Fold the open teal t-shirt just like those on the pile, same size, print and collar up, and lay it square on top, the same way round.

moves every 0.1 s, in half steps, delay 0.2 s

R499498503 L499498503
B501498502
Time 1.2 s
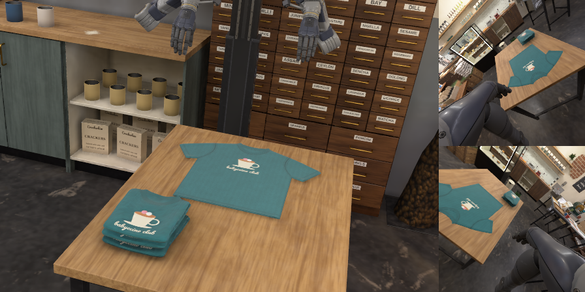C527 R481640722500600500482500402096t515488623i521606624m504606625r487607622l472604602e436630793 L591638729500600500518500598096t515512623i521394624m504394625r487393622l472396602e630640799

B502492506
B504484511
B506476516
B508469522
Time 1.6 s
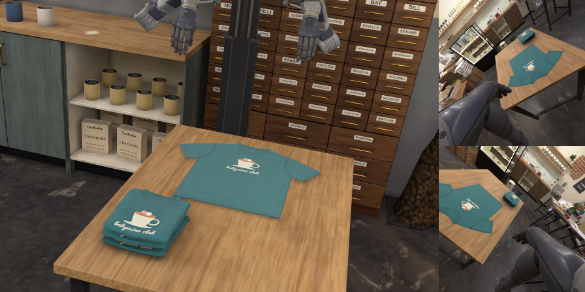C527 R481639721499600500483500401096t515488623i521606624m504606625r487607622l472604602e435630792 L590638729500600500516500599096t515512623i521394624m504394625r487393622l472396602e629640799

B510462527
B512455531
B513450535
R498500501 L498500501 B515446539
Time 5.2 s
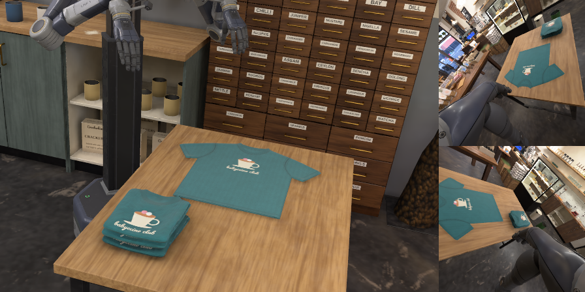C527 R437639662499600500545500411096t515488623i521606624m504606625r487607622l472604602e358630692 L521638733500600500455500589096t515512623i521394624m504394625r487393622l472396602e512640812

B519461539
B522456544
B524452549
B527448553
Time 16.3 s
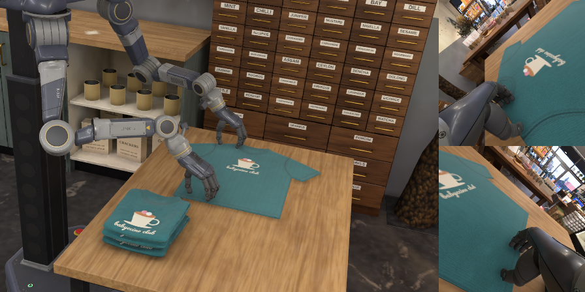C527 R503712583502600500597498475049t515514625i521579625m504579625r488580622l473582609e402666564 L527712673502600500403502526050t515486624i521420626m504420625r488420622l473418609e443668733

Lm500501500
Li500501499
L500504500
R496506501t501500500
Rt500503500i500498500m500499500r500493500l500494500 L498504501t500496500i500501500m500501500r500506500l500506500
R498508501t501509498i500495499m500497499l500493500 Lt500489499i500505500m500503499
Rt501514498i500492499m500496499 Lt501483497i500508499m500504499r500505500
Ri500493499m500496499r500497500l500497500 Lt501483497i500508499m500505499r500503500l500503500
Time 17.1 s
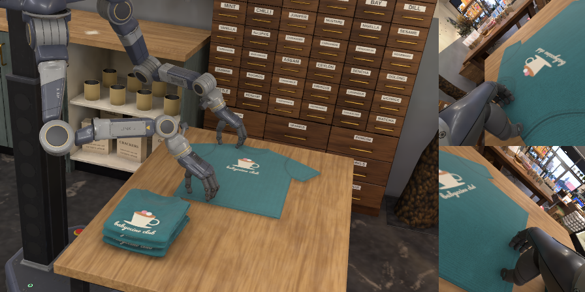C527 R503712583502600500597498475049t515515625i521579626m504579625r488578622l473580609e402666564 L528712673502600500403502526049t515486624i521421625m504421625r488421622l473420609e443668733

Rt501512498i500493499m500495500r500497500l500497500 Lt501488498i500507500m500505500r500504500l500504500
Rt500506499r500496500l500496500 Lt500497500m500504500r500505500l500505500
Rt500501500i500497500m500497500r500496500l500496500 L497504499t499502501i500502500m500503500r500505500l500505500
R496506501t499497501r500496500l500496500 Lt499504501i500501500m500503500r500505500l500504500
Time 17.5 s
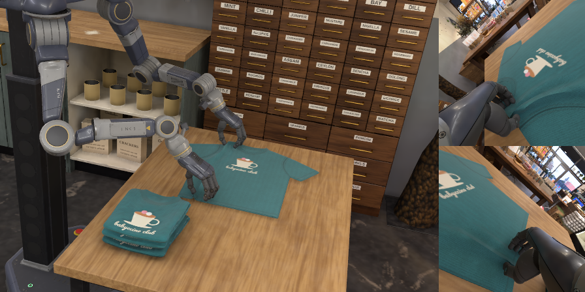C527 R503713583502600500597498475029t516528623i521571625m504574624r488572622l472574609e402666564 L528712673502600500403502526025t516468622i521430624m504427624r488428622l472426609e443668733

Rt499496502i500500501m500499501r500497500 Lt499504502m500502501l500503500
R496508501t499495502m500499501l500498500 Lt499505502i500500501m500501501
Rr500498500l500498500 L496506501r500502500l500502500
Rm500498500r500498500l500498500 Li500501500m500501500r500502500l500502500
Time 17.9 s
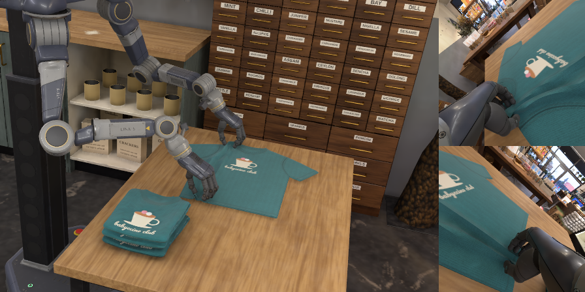C527 R503713583503600500597497475025t516530623i521569625m504571624r488567622l472569609e402667564 L528712673502600500403502526024t516469623i521431625m504430624r488434622l472431609e443668733

Rr500499500l500499500 L497506499i500501500r500501500l500501500
Rt499494501i500502500m500501500r500503500l500503500 Lt500506501i500498500m500499500r500496500l500497500
Rt499492501i500504500m500503500r500507500l500507500 Lt500508501i500496500m500497500r500492500l500492500
R496508501t499491501i500505500r500508500l500508500 Lt500509501i500495500m500496500r500492500l500492500
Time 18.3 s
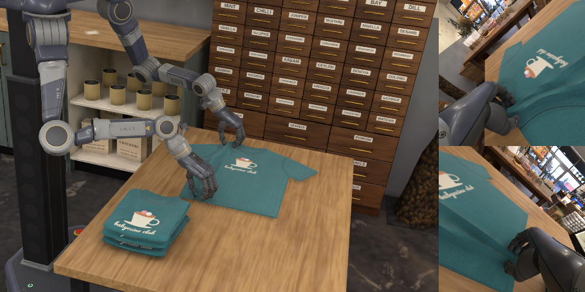C527 R503712583503600500597497475024t516530623i521569625m504570625r488565622l472567609e402667564 L528712673502600500403502526024t515471623i521432625m504430625r488435622l472433609e443668733

Rt499490501m500503500 Lt500509501i500495501
Rt500490501i500503500 L497504499t500509501m500497501
Rt500490502m500502501 Lt500509501r500499500l500499500
Rt500491502
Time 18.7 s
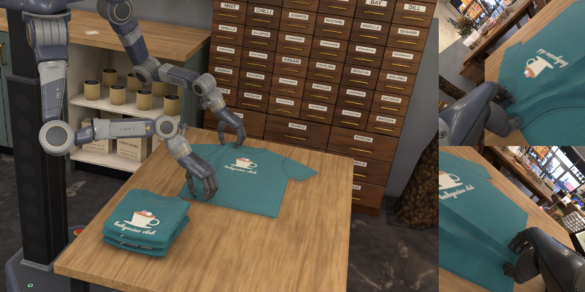C527 R503712583503600500597497475033t515525623i521573625m504573625r488573622l472575609e402666564 L528712673502600500403502526033t515476624i521427625m504427625r488427622l472425609e443668733

Rt500500501i500499500r500495500l500496500 Lt500498500i500502500m500501500r500506500l500505500
Rt501509498i500495499m500498499 Lt501491499i500505499m500502499
R497508502t501516497i500491499m500495499 Lt501486498i500507499m500503499
Rt501517496i500492499m500495499l500498500 Lt501485497i500507498m500503499l500502500
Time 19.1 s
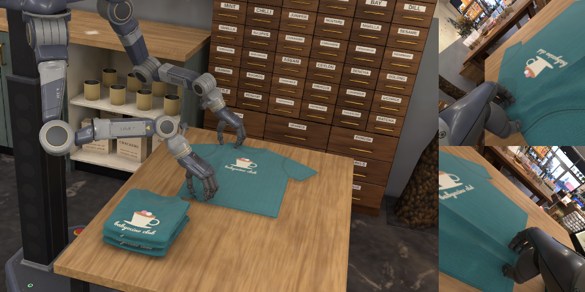C527 R503712583502600500597498475036t515523624i521573625m504574626r488571622l472573609e402666564 L528712672502600500403502526038t515480624i521427626m504426625r488430622l472427609e443668733

R500506500t502519494i500490498m500493499r500498500l500497500 L498504501t501483496i500509498m500505499r500501500l500502500
Rt501511496r500497500l500496500 Lt501490498r500502500l500503500
R496506501t500502500i500496500r500496500l500496500 L496504501t500498500i500503500m500503500r500503500l501503500
Rt499494503i500500501m500499501r500496500l501496500 Lt499504502r500504500l501504500
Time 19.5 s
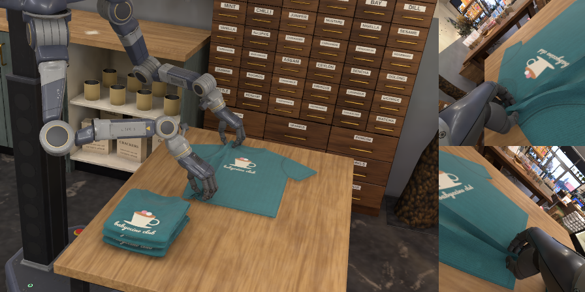C527 R504713583502600500597498475007t517543619i521563623m504567624r488568622l472570609e402667564 L528713673502600500403502526012t516461621i521436624m504431624r488433622l472431609e443668733

Rt499492503i500502501r500497500 L498504501t499506502i500499501m500501501
R496508501t499493503r500497500l500497500 Lt499506502r500503500l500503500
Rt499495502r500499500l500499500 Lr500501500l500501500
Rt499493502i500503501m500501501r500502500l500502500 Lt499507502i500497501m500499501r500498500l500498500
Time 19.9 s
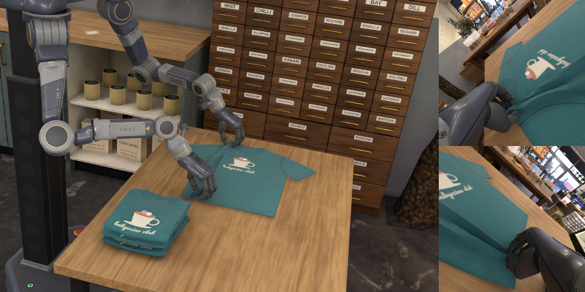C527 R503713583503600499597497475010t516539621i521562624m504566624r488563622l473565609e402667564 L528713673502600500403502526012t516463622i521438624m504434624r488437622l473435609e443669732

Rt499490502m500500501r500504500l500504500 Lt499507502m500501501r500497500l500497500
Rt499488503i500503502r500503500 Lt499507502r500497500l500497500
Rt499496502i500502501m500501501r500497500l500497500 L498508501t500503501m500499501r500503500l500503500
Rt500507499i500497499m500499500 Lt500496499i500502500m500501500
R497508502t501516495i500492497m500496498 L497506499t501490497i500505499m500502499
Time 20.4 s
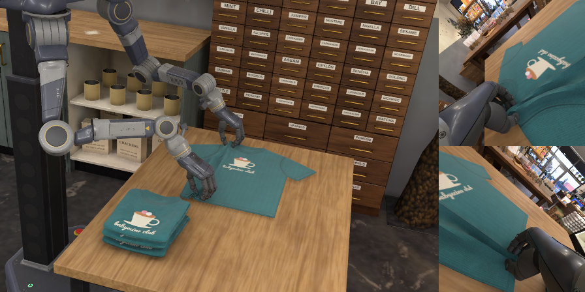C527 R503713583503600500597497475016t516533623i521564625m504565625r488566622l472568609e402667564 L528712673502600500403502526016t515466623i521436625m504435625r488435622l473433609e443668733

R498508501t501516495 Lt501488497i500506499
Rt502517493i499491497m500495499r500499500l500499500 L498506501t502485494i500508497m500504498r500501500l500501500
Rr500499500 Lt501487495i500508498m500504499
R496506501t503519490i499488496m500494499r500499500l500498500 Lt502480490i499513495m500506498r500501500l500501500
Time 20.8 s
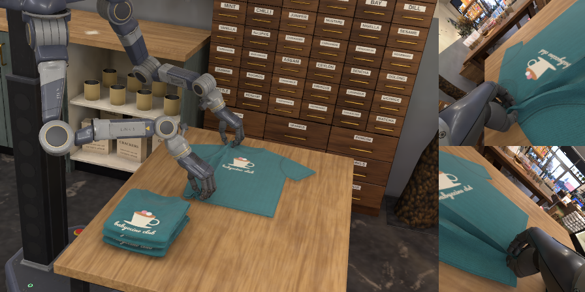C527 R503713583502600500597498475002t516543621i521560623m504563623r488561622l472564609e402667564 L528713672502600500403502526005t516459621i521439624m504436624r488439622l473437609e443668732

Rt503520489i500486495m500494498r500498500 Lt503479489i499514495m500506498r500501500l500501500
R497508499t503520489i500485495m500494498l500498500 Lt503478488i499515494m500507498r500502500l500502500
Rt503520489 Lt503478488i500516494
Rt503521489i499484495m500494498r500499500l500499500 Lt503477488
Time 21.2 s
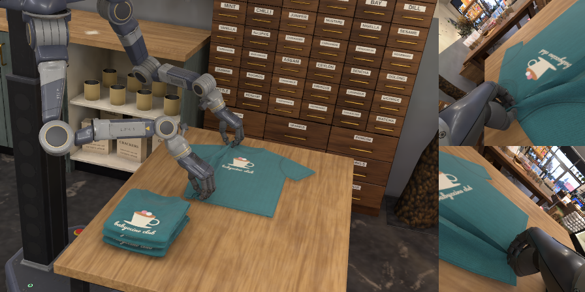C527 R503713583503600500597497475000t516546620i521560624m504560623r488559622l472562609e402667564 L528713672502600500403502526001t516455621i520440624m504439623r488440622l472438609e443669732

Rr500498500l500499500 L498506501i500517494m500507498r500501500l500501500
Rt503522488i499484494m501493498l500498500 Li499517494r500501500
Rt503523488i499483494r500498500 Lt502476487l500501500
Li498518494r500502500l500501500
Rm500493497l500499500 L497508499m501508497l500501500
Rt503524487i499482493m500492497r500499500l500498500 Lt503475486i499518493l500501500
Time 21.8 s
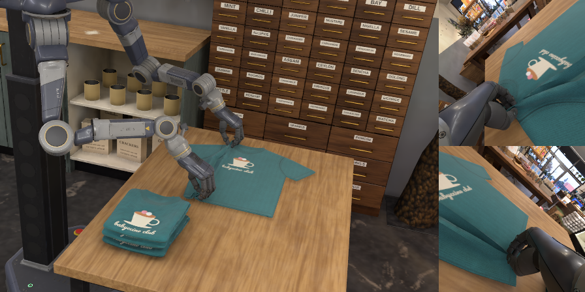C527 R503713583503600500597497475000t516546620i521560624m505559624r488557622l472559609e402667564 L528712673503600500403503526000t517455621i521440624m504440624r488442622l472440609e443669732

Lt503474486i500518493r500501500l500501500
Rr500499500 Lm500508497l500501500
Rr500499500
Ll500501500
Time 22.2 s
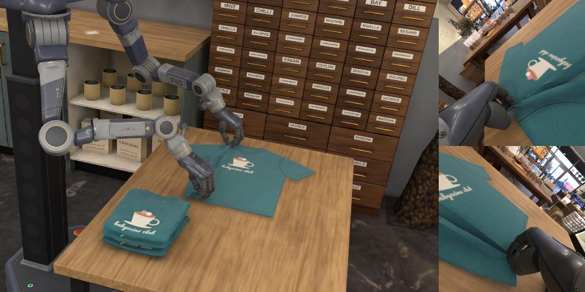C527 R503713583503600500597497475000t516546621i520560625m504558624r488556622l472557609e402667564 L528712672503600499403503526000t517456621i521441625m505440624r488444622l472442609e443669732

Li498519493r500501500
R497508499 L497506499
R499500498499502503500 L497498499t503473486
R501492497 L498490501t503473485
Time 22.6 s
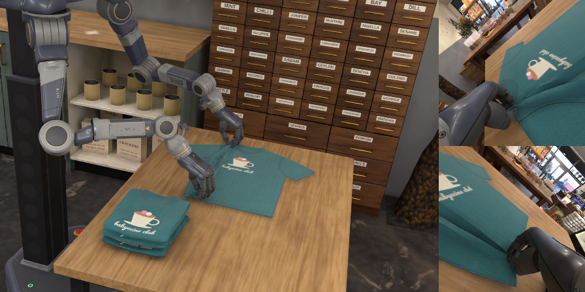C527 R503713583503600500597497475000t516546621i519560625m504558624r488555622l472557609e402667564 L528712673503600499403503526000t517456622i521441625m504441624r488445622l472443609e443669732

R502482499t504524487 L503482501i500519492m501509497l500501500
R502474499i501481493m500492497 L503474501t503473485i500520492r500501500
R502470499r500499500 L502468499
R503468498t503525486i500480492l500499500 L503466498t503472485m500509496
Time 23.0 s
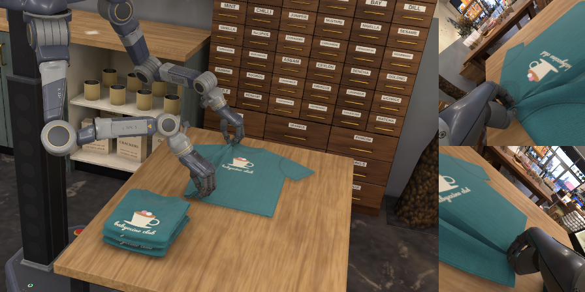C527 R504710583502600500597498474000t516547621i519560625m504558624r488555622l472557609e403666563 L528710673502600500403502526000t517456622i521441625m504441625r488445622l472443609e444668733

R508466497t503525486m501492496r500499500 L508466497
R509464496t503520489m501492497r500499500l501498500 L511466498
R509462496 L511462498i498521491r500501500l500501500
R511460495t503520488i498483492r500499500e527478482 L512460497e531478506
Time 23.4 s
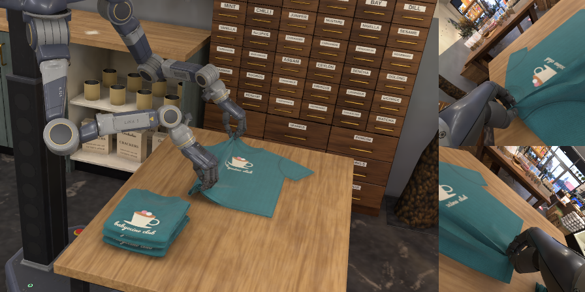C527 R506703582502600499597498474000t516552619i522556625m504557624r488554622l472556609e406664562 L530703672502600500403502526000t517456622i522440626m504441625r488446622l472444609e447666733

R516460494i498482492r500499500 L514460496
R518460495 L519460497t503472484
R520460494t503520488i496483493 L521460496498500501500
R522458493m500491496 L521458496
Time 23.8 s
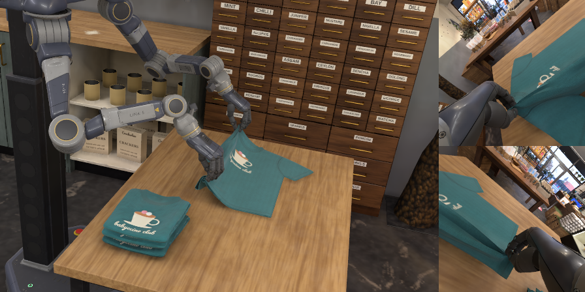C527 R509694581502600499597498474000t517552619i525555624m504556625r488553622l473555609e410660558 L533694671502600500403502526000t517456622i520440626m504441625r488447622l472445609e454662734

R522460493r500499500l500499500 L523460494
R522462493i496483492 L524462493
R523464492 L523464494
R523466492t504520488 L523464494
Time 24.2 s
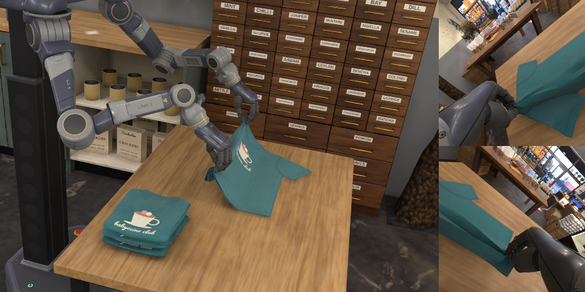C527 R515685580502600499597498474000t516553619i523556625m503556625r488552622l473554609e417655556 L539685670501600499403502526000t516456622i520440626m504441625r488447622l472445609e461657734

R523468492i499481492 L524466493e533470495
R524470493500500500500e532468493 L524470493
R524472493 L524472493
R524474493 L523474494
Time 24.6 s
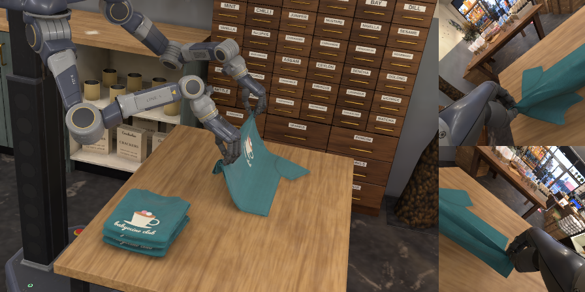C527 R521678578502600500597498474000t515553619i523555625m503556625r488552622l473554609e423650555 L545678668501600499403502526000t516456622i520440626m504441625r488447622l472445609e468651732

R522476493i496485493 L522476493
R520478494 L520478494
R512486497t504516490r500499500l500499500 L512486497
Rt504514491i496490494m501494497
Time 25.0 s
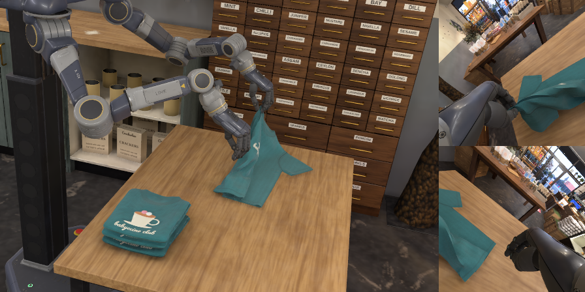C527 R526673576501600499597499474000t515558617i524550623m504553624r488552622l473554609e429644555 L550672667501600499403501526000t516456622i520440626m504441625r488447622l472445609e473646730

Ri496490495
Rt504513492
R497498499t502506496i497494498m501496498 L498498501
Rt501499500i498498500m500498499
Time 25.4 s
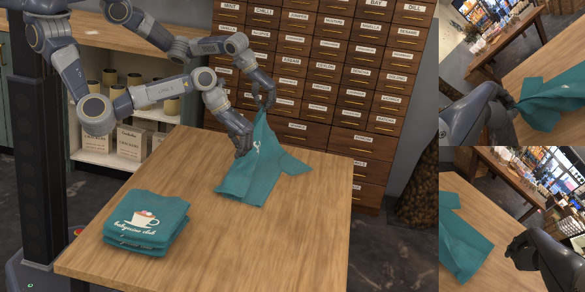C527 R528671576502600499597498474000t515560616i523549622m504553623r488551622l473553609e430642555 L552671666501600499403502526000t516456622i520440626m504441625r488447622l472445609e474645729

Rt500491504i499501502m500501501
Rt499485505i500504503m500502501
Rm500502501
Rt499487504i500503501
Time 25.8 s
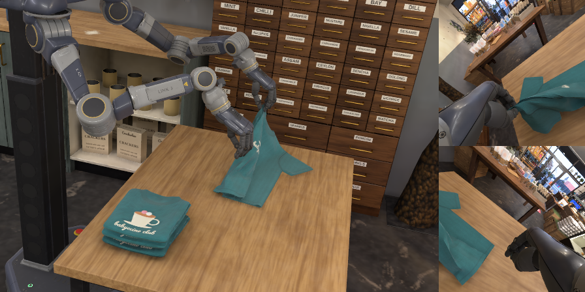C527 R528671576502600499597498474000t514557617i523551625m504553624r488551622l473553609e430642555 L552671667501600499403502526000t516456622i520440626m504441625r488447622l472445609e474644729

Rt498488504i501503501
Rt498488503i501504501
Ri501505501
Ri501505502
R496500505t497474505i503515504m500513503r500513500l500512500
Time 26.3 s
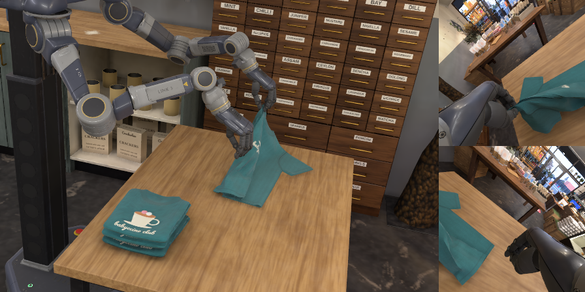C527 R528671576502600499597498474000t514555616i523551625m504552623r488551622l473553609e430642555 L552671667502600499403502526000t516456622i520440626m504441625r488447622l472445609e474645729

R489504512501502502500t497469504i502520504m499518502r500519500l500518500
R483510518502504503500t496474503l500515500
R478514522502504503500t499489501i500504500m501507500l500508500
R476516525501504504500t501496502i499503499m501502500l500504500
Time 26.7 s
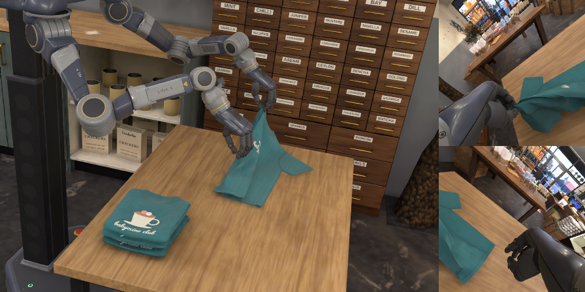C527 R527672577501600500596499473013t512534620i525563629m503562625r488562622l472563610e430643555 L552671667501600499403502526000t516456622i520440626m504441625r488447622l472445609e474645729

R474518527501504504500t502499502i499503499
R475522531502504503500t502500502i499506499
R474526529502506506500i499503498
R476530528503506508500t501501501i499504498
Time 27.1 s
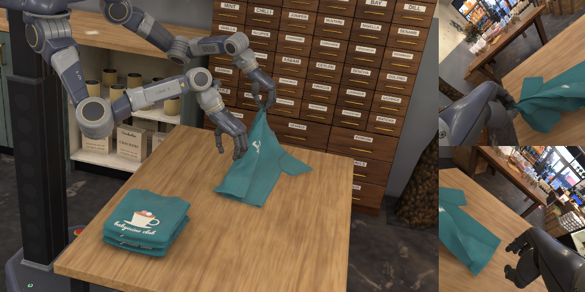C527 R522676583498600501595502470029t512523621i523564629m504569625r488570622l472572610e429646557 L552671667501600499403502526000t516456622i520440626m504441625r488447622l472445609e474645729

R477532527502506506500t501501501i499503498
R482534527503506505500e499510510
R486536522504508507500
R491538516503508508500t501501501i499500499
